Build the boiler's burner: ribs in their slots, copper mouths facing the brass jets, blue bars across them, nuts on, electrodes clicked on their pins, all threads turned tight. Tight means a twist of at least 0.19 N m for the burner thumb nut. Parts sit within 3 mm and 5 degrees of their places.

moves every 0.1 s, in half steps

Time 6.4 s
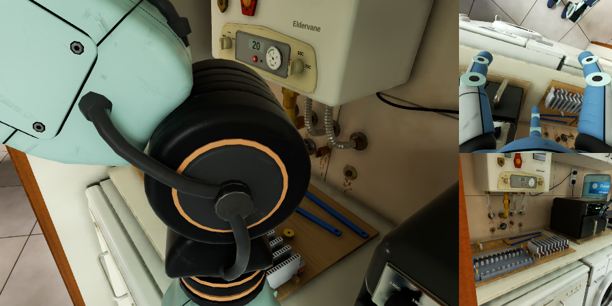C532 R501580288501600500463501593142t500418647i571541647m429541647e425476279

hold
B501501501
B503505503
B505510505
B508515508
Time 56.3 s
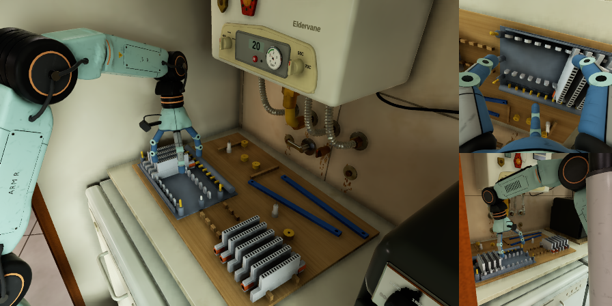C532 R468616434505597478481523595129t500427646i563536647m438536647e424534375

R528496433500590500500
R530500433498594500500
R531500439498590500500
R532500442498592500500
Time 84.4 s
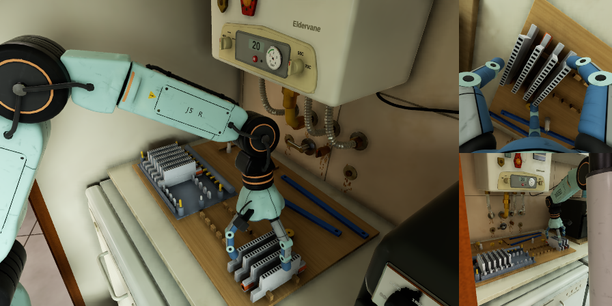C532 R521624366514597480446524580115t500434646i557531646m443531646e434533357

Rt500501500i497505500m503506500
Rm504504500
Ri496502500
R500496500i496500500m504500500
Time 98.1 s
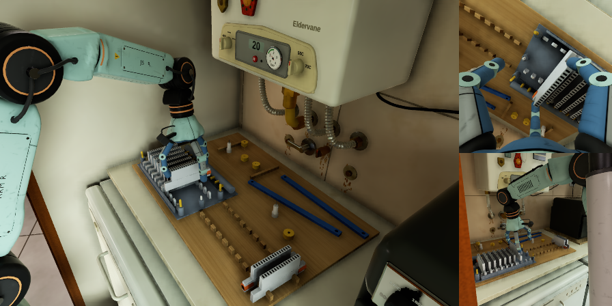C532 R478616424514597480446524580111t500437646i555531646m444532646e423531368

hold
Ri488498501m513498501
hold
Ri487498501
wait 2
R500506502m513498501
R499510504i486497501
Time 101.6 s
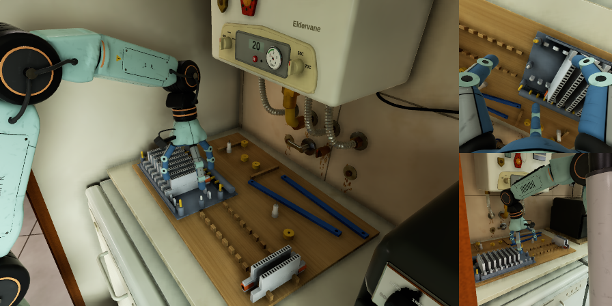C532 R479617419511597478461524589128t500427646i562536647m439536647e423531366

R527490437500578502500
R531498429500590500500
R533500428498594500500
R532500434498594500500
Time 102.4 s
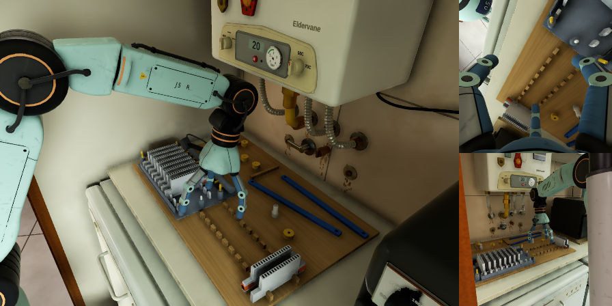C532 R492616392481597486578524558129t500427646i562536647m437536647e430532361

R545502449498592500500
R547502447500594500500
R551502448500594500500
R555500449498594500500
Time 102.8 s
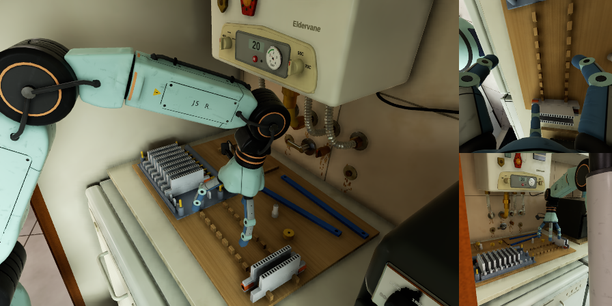C532 R502616381476597502597524494129t500427646i562536647m437536647e436534357

R557500450498592500500
R559502450500590500500
R556502456500578498500
R548500462499566498500
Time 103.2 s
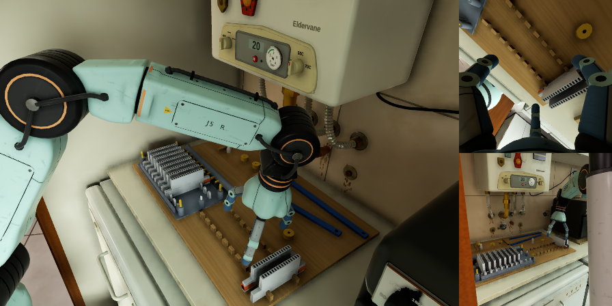C532 R515616371482597516572524435129t500427646i562536647m437536647e442536353

R533500473500546500500
R523500483500530500500
R511500490500514500500
R502500499
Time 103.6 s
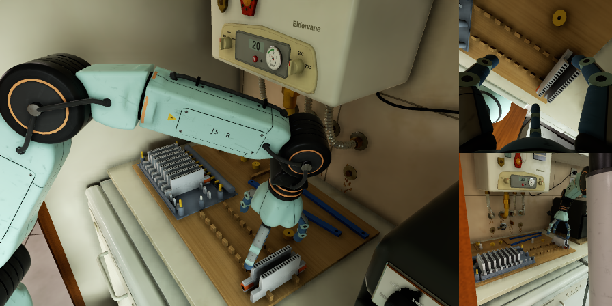C532 R520616367486597520553525419129t500427646i562536647m437536647e444537351

hold
hold
hold
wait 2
R500508498
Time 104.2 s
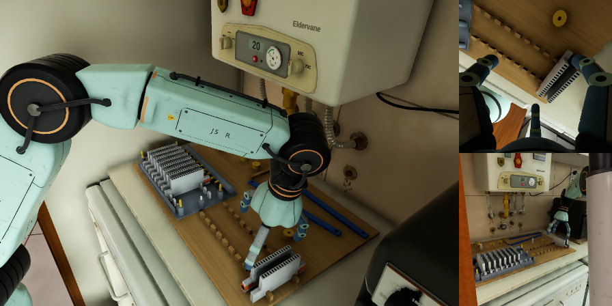C532 R520616367487597520554524419129t500427646i562536647m437536647e444537351

R499516498
R499528498
R500534500
R500530500
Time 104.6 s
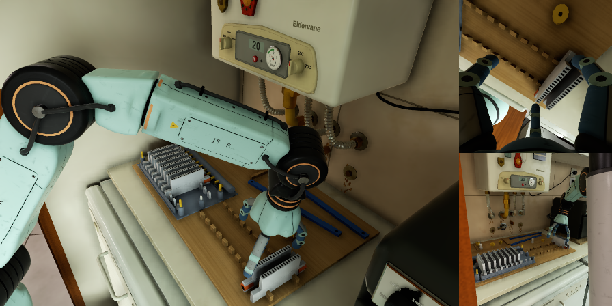C532 R520622367486597520554524419129t500427646i562536647m437536647e445538351

R500520500498500500500
R500510500
hold
hold
Rt500506501i496498500m505497500
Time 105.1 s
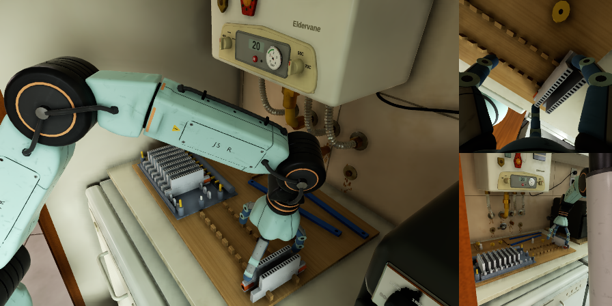C532 R520624367487597520554524419129t500427646i562536647m437536647e446538351

Rm509495500
Rt500505500i496498500m504498500
Ri496498500m504498500
Ri496498500
Rt500502500i500499500
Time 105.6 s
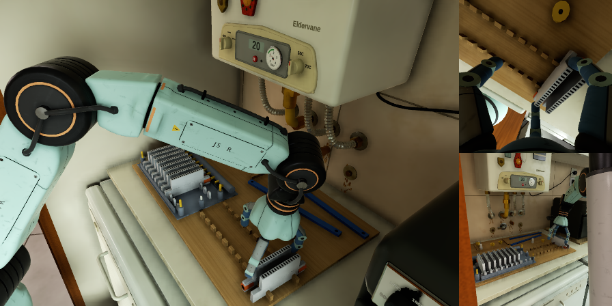C532 R520624367487597520554524419116t500434647i557533647m443533647e446538351

Rt500503500i501500500m499500500
Rt500504501i493496501m507496501
Rt500517501i474485500m525486500
Rt500533497i454474491m545475491
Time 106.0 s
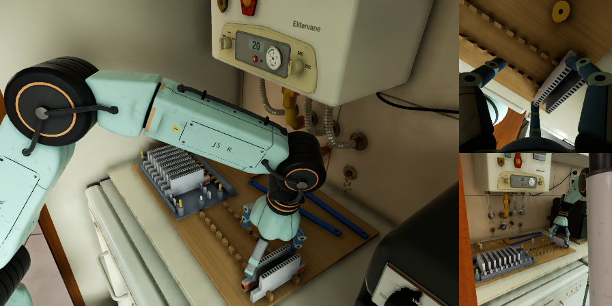C532 R520624367487597520554524419111t500438647i557531647m444531647e446538351

Rt500537493i446472484m553472484
Rt500484499i500504499m499505499
Ri499511499m498509499
Ri499513500m498511500
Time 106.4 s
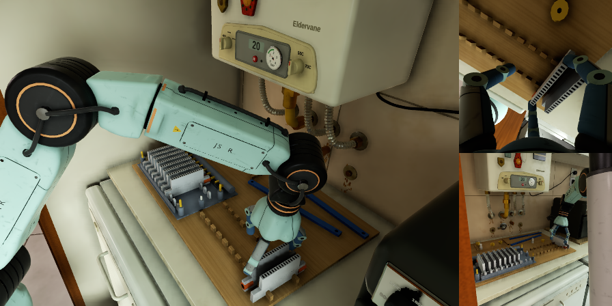C532 R520624366487597519554524419103t500446647i556527646m444526646e446538351

Ri499507500m500508500
Ri498504500m503506500
hold
Ri497500500m504502500
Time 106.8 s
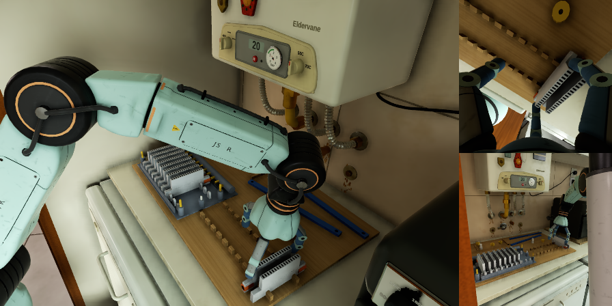C532 R520624367487597520554524419115t500437646i556535646m443535646e446538351

R500498500m504500500
R500488500i496498501m505499500
R500472500i496497501m505498500
R500452500i495497501m505497500
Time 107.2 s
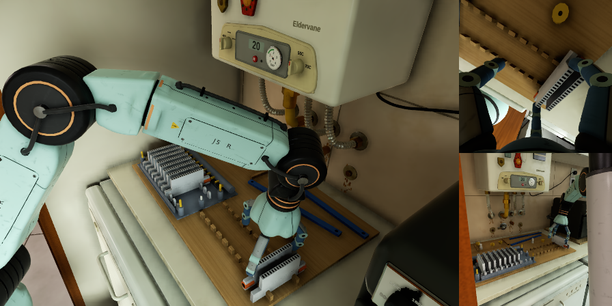C532 R520621367487597520554524419114t500437646i557534646m444535646e445538351

R498440501500496500500i494497501m505497501
R490436508500486500500i494497501m505497501
R480444516500470500500i494497501m506497501
R464460529500448500500i493497501m506497501
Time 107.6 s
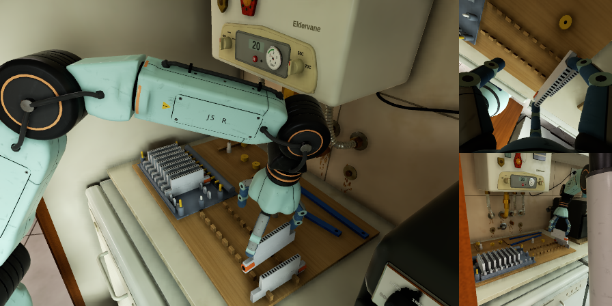C532 R518609368485597518563523426113t500437646i556532647m444533646e442536352

R452478538500430500500
R444492544500416500500m507497501
R444498546500408500500i492498500
R446500545500408500500
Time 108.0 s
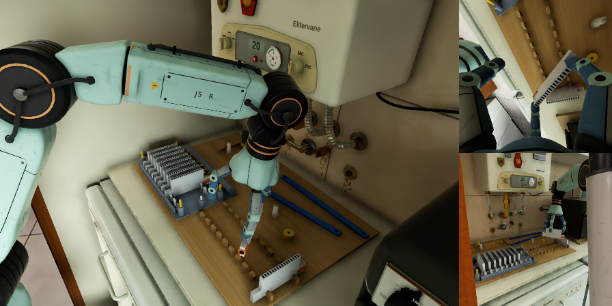C532 R506606377478597506594523475112t500437646i556531647m444531646e436533355

R451502544500410502500m508498501
R455502545500410502500
R458502546500410500500i492499501m509499501
R460500546502408500500
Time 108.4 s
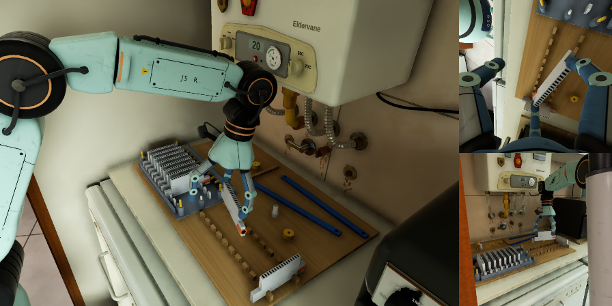C532 R497606386479597490589523539111t500437646i556531646m444531646e431532359

R462500549501406502500i491499501m510499501
R467502554500404502500
R469502554500406500500
R470502557502408500500i490499501
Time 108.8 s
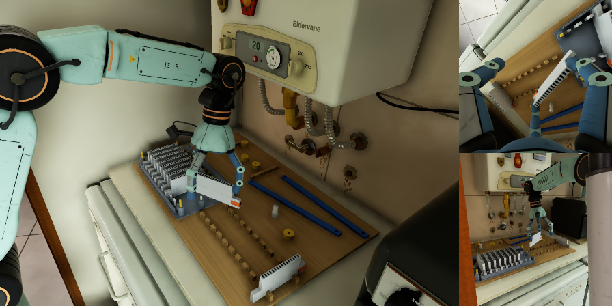C532 R489607397491597478541524588111t500437646i556531646m444531647e426530361

R472502559502410500500m510498501
R475502564500410500500
R475504562500416500500i489498501m511498501
R476514558500424502500
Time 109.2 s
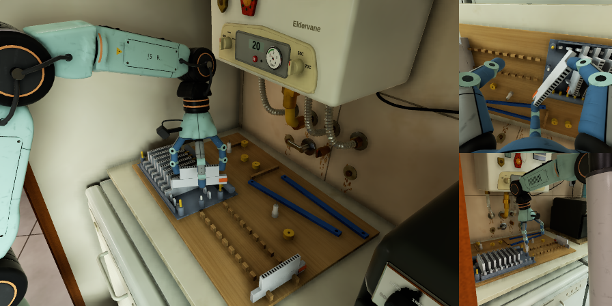C532 R484607410506597476477525594111t500437646i556532646m444531647e422530363

R480524549500438500500
R488534534502458500500
R492536519502476500500i488498500m512499500
R496528507
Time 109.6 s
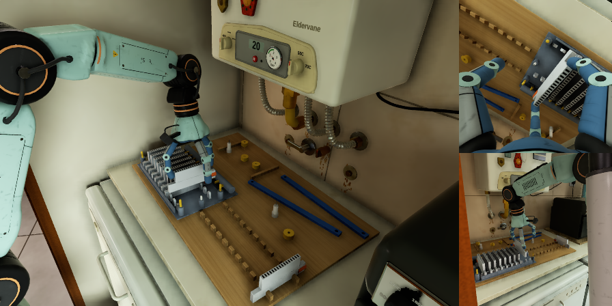C532 R481613418513597479448525582111t500437646i556532647m444531647e422530365

R500518502
R500508498i487498501
Rm513498501
R500500500
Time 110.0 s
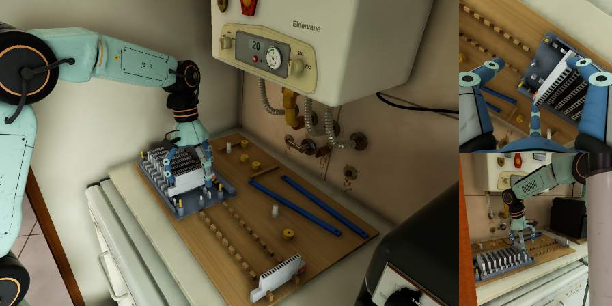C532 R481616418514597480446525581111t500437646i556532646m444532646e422530365

hold
R500500500
Ri486498501m514498501
hold
Rm514497501
hold
Ri485498501
Rm515497501
R497504503
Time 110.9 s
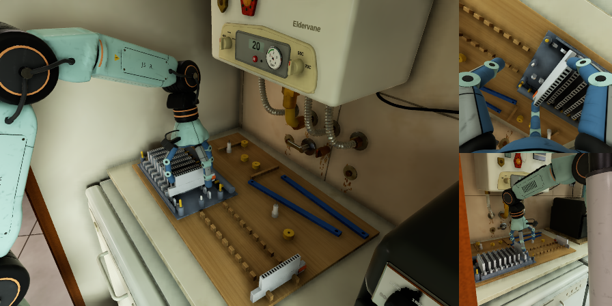C532 R481616418514597480447525581111t500437646i555532646m445532646e422530365

R497510505500500498500
R499514504
R500516502i484497500
R500516500
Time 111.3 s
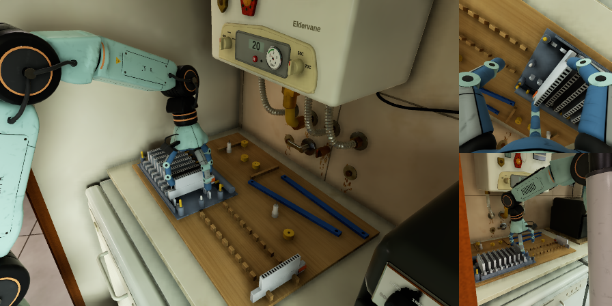C532 R481620419515597480447525581111t500437646i555532646m445532647e423531366

R499514498m516497500
R499512498
R498510500
R498510500i483497501
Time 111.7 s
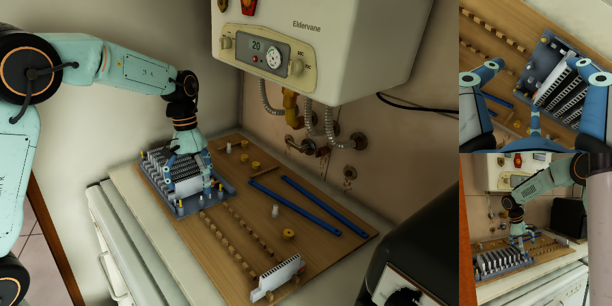C532 R480622419515597480447525581111t500437646i555532646m445531646e423531367

R498508500m517497501
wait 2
Rt500497500i485499501m515498501
Rt500490501i492503503m508502503
Rt500491500i493503503m507503503
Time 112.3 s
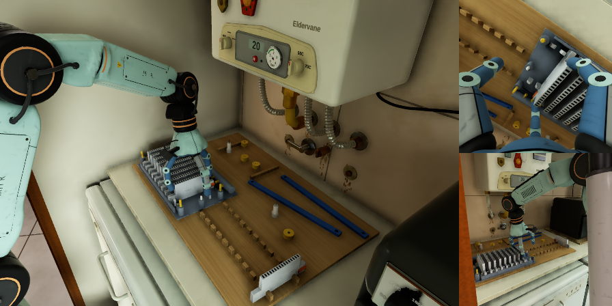C532 R480623419515597480447525581115t500433647i556533647m444532647e423531367

Ri494503502m506503502
Ri496502501m505502501
Ri497502501m503502501
Ri498502500m502502500
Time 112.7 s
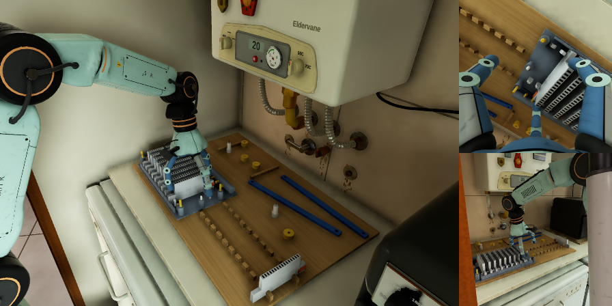C532 R480623419515597480447525581122t500428646i556536648m443536648e423531367

Ri499501500m501501500
R500502500i500501500m500501500
R500496500i501501500m499501500
R500486500i502500499m498501499
R506474493i503500499m497500499
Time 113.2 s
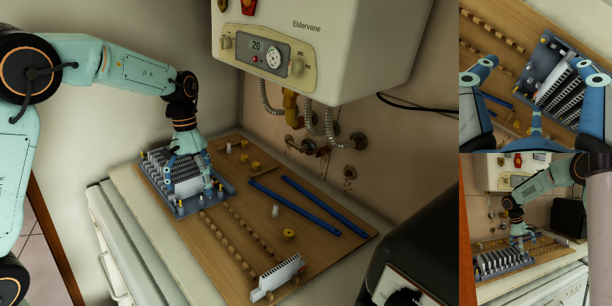C532 R480622419515597480447525581124t500428646i558537648m442537648e423531366

R515466481i504499499m496499499
R532470460i504499499
R547478439
R557490423
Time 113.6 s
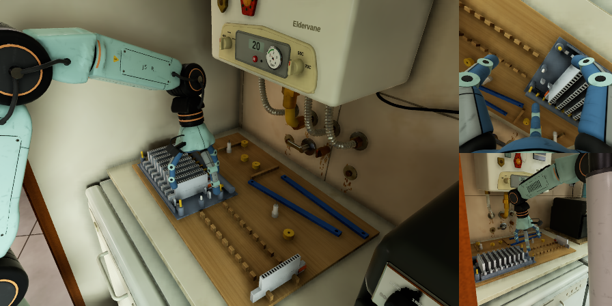C532 R487616411515597480447525581128t500428646i562536647m438536647e422529362

R563498414
R568500413500500500500
R568500411
R568500411
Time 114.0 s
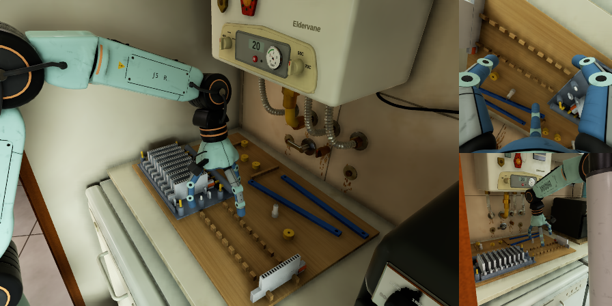C532 R499616394514597481446524581128t500428646i562536647m438536647e423529359

R568502411498498500500
R569502409
R569502409
R569502409
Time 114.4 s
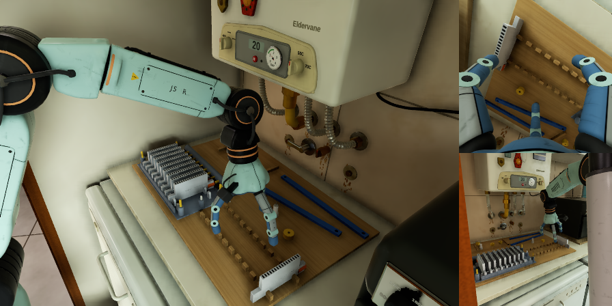C532 R516616372514597480446524580128t500428646i562536647m438536647e429530357

R569502409
R565502417
R556502427500500500500
R541502446
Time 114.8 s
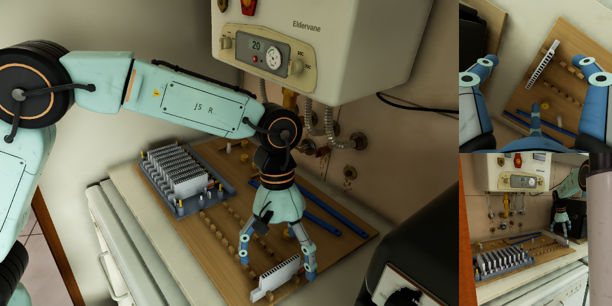C532 R530616354513597480445524580128t500428646i562536647m438536647e438534354

R524500467
R512500484
R503500495
R500500500
